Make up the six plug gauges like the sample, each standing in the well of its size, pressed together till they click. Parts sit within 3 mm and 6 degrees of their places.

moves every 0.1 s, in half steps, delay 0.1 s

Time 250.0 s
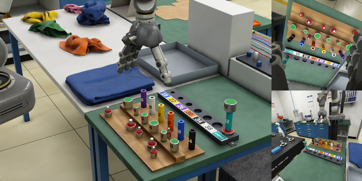C528 R508653565500600500427500568152t500408676i530590678m500590678r470590678e434525538

hold
Ri500503499r500503499
Ri500513494r500513494
Ri500520490r500520490
Ri500528483r500528483
Ri500522485r500522485
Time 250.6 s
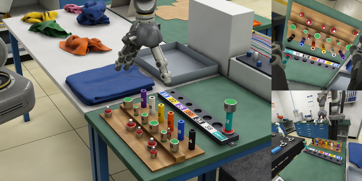C528 R508653565500600500427500568152t500408676i530605671m500590678r470605671e434525538

Ri500512490r500512490
Ri500506494r500506494
Ri500504496r500504496
Rt500501500m500499500
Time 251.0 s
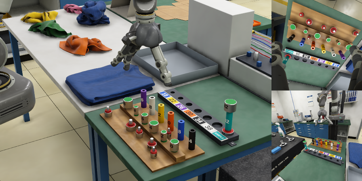C528 R508653565500600500427500568152t500407676i530619662m500590678r470619662e434525538

R500500500500488500500t500509500m500491500
R500500500500468500500t500512500m500488500
R500500500500454500500t500511500i500504496m500489500r500504496
R500500500500452500500t500509499m500490499
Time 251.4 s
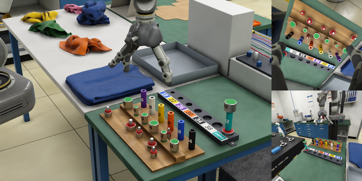C528 R508653565500600500417500555140t500417677i530621661m500580679r470621661e434525537

R500500500500466500500t500508499m500489499
R500500500500486500500t500507499m500489499
Rt500506500m500488500
R500500500500500500500t500507500m500487500
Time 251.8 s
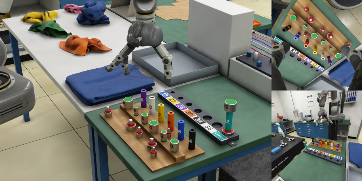C528 R508653565500600500407500537118t500426676i530620661m500567678r470620661e435525536

Rt500508500m500487500
Rt500509500m500488500
Rt500509500m500488500
Rt500509500m500488500
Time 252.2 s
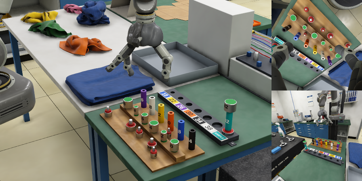C528 R508653565500600500407500537095t500434676i530620661m500552678r470620661e435525536

Rt500509500m500488500
Rt500510500m500488500
Rt500510500m500495500 B502500504
Rt500510500m500495500 B510500516
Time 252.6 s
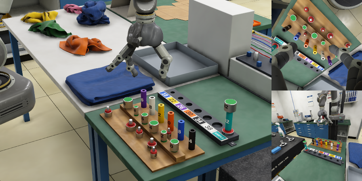C528 R508653565500600500407500537071t500444676i530620661m500538678r470620661e435525536

R499500502t500511500m500496500 B521501533
Rt500512500 B530501549
R499502508t500512500m500498500 B535502557
Rt500503499m500495499 B537502560
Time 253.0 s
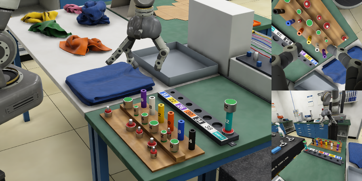C528 R507653586500600500404500526054t500456676i530620662m500534678r470620662e437525546

Rt500514497i500502498m500476493r500502498 B534502555
Rt500505500i500505495m500501500r500505495 B527501544
Rt500514497i500503497m500486496r500503497 B518501528
Rt500499501i500503497m500513503r500503497 B507500512
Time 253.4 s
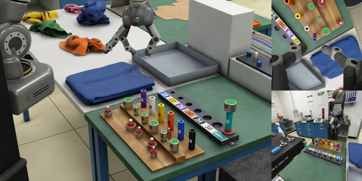C528 R501653615500600500401500511034t500466675i530618662m500523676r470618662e438525566

R502498494m500509502
Ri500503497m500512503r500503497
hold
Ri500505496r500505496
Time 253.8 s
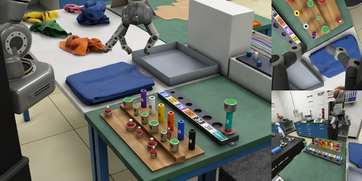C528 R501653616500600500401500510044t500465675i530616665m500532678r470616665e438525568

Ri500506495r500506495
hold
Ri500505496r500505496
Ri500505496r500505496
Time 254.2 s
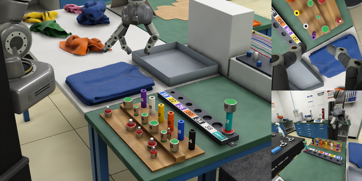C528 R501653616500600500401500510045t500465676i530619662m500533678r470619662e438525568

Ri500505496r500505496
R501502496i500503497r500503497
R505506479
R509516458501502503500
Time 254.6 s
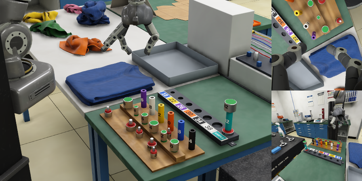C528 R501653615500600500400500510045t500465676i530623658m500533678r470623658e438525568

R511538445501504506500
R513560439500504507500
R513574446500504507500
R510580454501504506500
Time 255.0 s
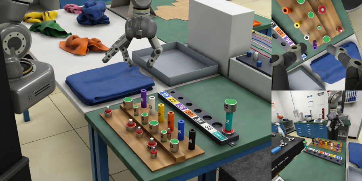C528 R504663603496600500401496513045t500465676i530624657m500533678r470624657e443526566

R508584457501504506500
R509584462501504506500e567538495
R508584467501504506500e573540482
R507578468502504504500e570542480
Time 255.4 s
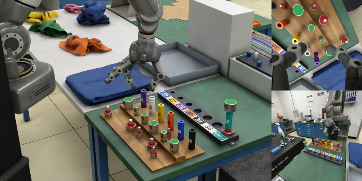C528 R505682595491600501402491516045t500465676i530624657m500533678r470624657e456533567

R504562476502504504500e554536481
R502542487e538526483
R502520494
hold
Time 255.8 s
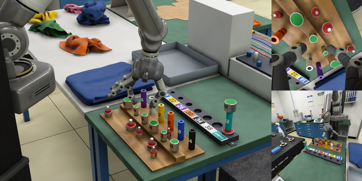C528 R506694590488599502402488518045t500465676i530624657m500533678r470624657e469541563

hold
hold
R502524497t500504500m500495500
R505548493501502503500
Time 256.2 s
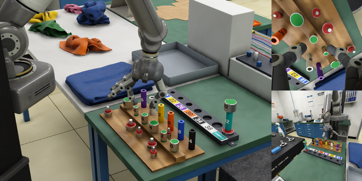C528 R507695590489599502402488518045t500465676i530624657m500533678r470624657e469542563

R503556495t500504500
R501550498t500504500m500495500
R497534501t500504500m500495500
R499518502t500504500
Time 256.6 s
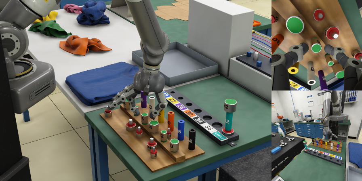C528 R507706589487599502403487519034t500469676i530624657m500527678r470624657e477549564

R500506500t500504500m500495500
Rt500504500m500495500
Rt500504500
R500500500t500504500m500495500
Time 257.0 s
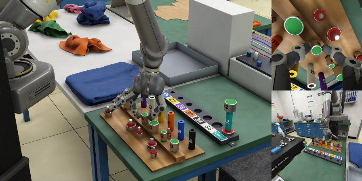C528 R507708589487599502403487518025t500474676i530624657m500522678r470624657e478551565

Rt500507498i500499501m500488496r500499501
Rt500522491i500494505m500465483r500494505
R500496500t500535482i500493506m500449466r500493506
R500476500t500538479i500492506m500446462r500492506
R500450500t500539479i500492506m500446462r500492506
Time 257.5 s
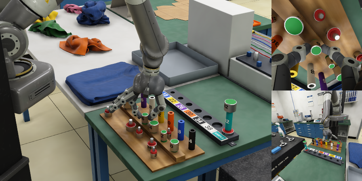C528 R507708589487599502403487519019t500476675i530620661m500518677r470620661e478551565

R499426504i500492506r500492506
R499416516i500492505r500492505
R500426546498500499500i500492505r500492505
R498444577i500492505r500492505e463480533
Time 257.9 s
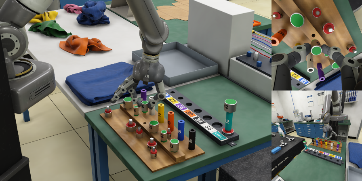C528 R507693591488599503403487518018t500477675i530611668m500518677r470611668e470541562

R496464594500500500500i500492505r500492505e475498544
R497478600i500492505r500492505
R498488598
R498494595499498497500
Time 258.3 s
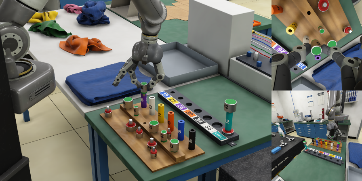C528 R506684610488599502402488519018t500477675i530601674m500518677r470601674e464540570

R496500577
R497500554
R500500524
hold
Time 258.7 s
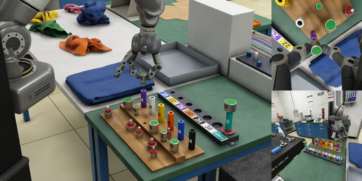C528 R506684627489599501402489518018t500477675i530598675m500518677r470598675e463544579

R500498500
hold
R500502500
R500516500
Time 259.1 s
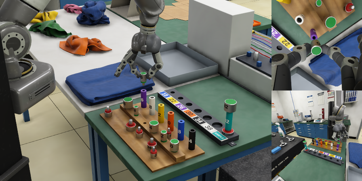C528 R506684628489599502402489518018t500477675i530598675m500518677r470598675e463544579

R500528500
R498530499501500498500
R500524500
R498526499
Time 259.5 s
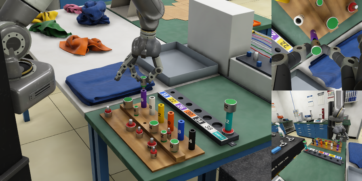C528 R506689628490599502402490518018t500477675i530598675m500518677r470598675e465547580

R500532500
R500534500
R498532499
R498534499
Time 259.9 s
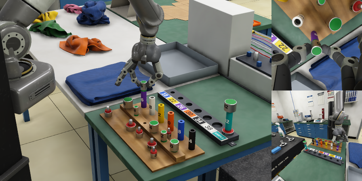C528 R506694628490599503402490518018t500478674i530598675m500519677r470598675e467550582

hold
hold
R496530499499500502500
R496526499
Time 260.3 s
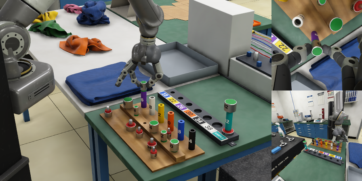C528 R506694628491600503402490518018t500479673i530598675m500519676r470598675e468550582

R497506498
R497480498
R497444501
R499414494e463452480
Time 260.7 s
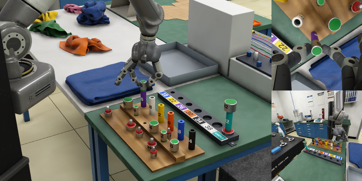C528 R506692628490599502402490518018t500478674i530598675m500519677r470598675e467549581

R498418472
R496438449
R496460425
R493476408
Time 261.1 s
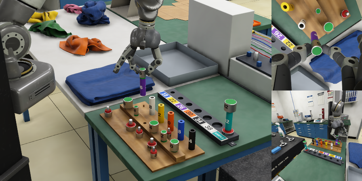C528 R505676620490600503402490518018t500478674i530598675m500519677r470598675e459538574

R493490401
R493498401499502502500
R493504401
R493506401
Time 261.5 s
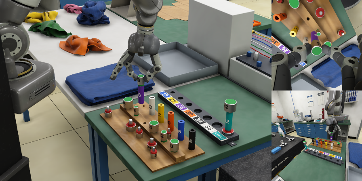C528 R504674598490599503402490519018t500478674i530598675m500519677r470598675e456531562

R492508402
R493510408
R495510426
R496506449
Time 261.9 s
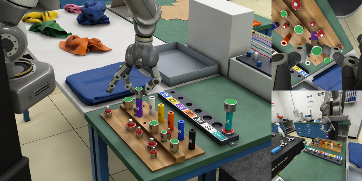C528 R502676577490599503402489519018t500478674i530598675m500519677r470598675e455529553

R498502474
hold
hold
hold
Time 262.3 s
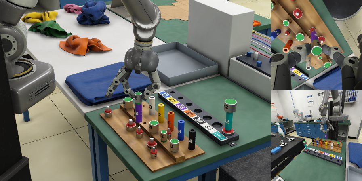C528 R502677572490599503402489519018t500478674i530598675m500519677r470598675e455528550

R500516500e516508494
R501532498e531516490
R503532499e528518495
R502524501
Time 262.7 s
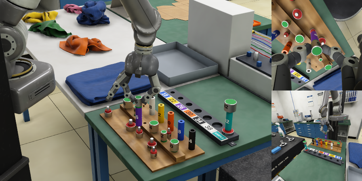C528 R502682572489599502402489519018t500478674i530598675m500519677r470598675e458530549

R497526501
R498532499e526518498
R500534500e530520492
R500530500e526518494
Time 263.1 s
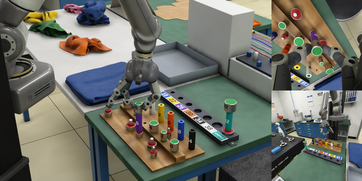C528 R502687572490599502402490519018t500478674i530598675m500519676r470598675e463534549

R497532501
hold
hold
hold
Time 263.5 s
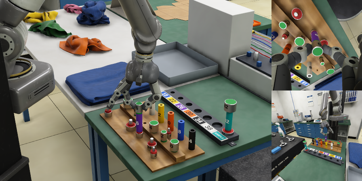C528 R502688572490599503402490519018t500479673i530598675m500520676r470598675e465534548

R496506499
R496480499
R499444502
R502410504
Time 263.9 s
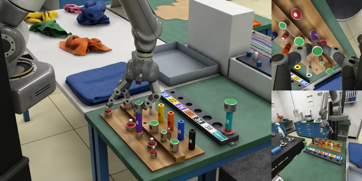C528 R502685572489599502402489519018t500478674i530598675m500520677r470598675e463533548

R516408519
R536426537
R554450556
R563468567
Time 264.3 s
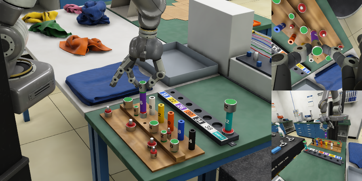C528 R507667578490599502402490519018t500478674i530598675m500520677r470598675e453527546

R567484572
R568494574
R567502572
R567506572
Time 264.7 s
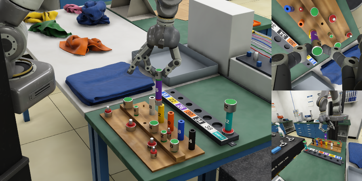C528 R522664594489599502402489519018t500478674i530598675m500520677r470598675e461533553

R567510572
R567514572
R566520570
R565524569
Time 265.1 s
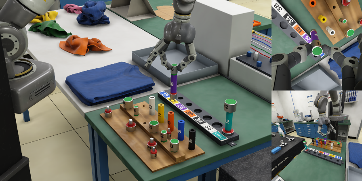C528 R537667610489599502402489519018t500478674i530598675m500520677r470598675e473545561

R561530566
R557536561502498497500
R540536544
R524532526
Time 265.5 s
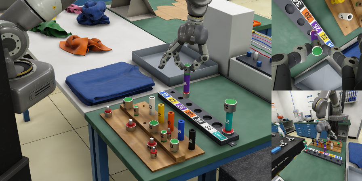C528 R550675624489599502402489518018t500478674i530598675m500520677r470598675e483561571

R510518510
hold
hold
hold
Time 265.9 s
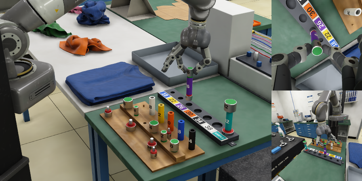C528 R552678626490599503402490518018t500478674i530598675m500520677r470598675e485567574

hold
hold
R501512498
R501526498
R501528498
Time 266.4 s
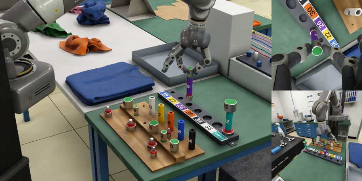C528 R552679626490599503402490518018t500478674i530598675m500520677r470598675e486568574

R502522501
R500520500
R498520499
R500510500
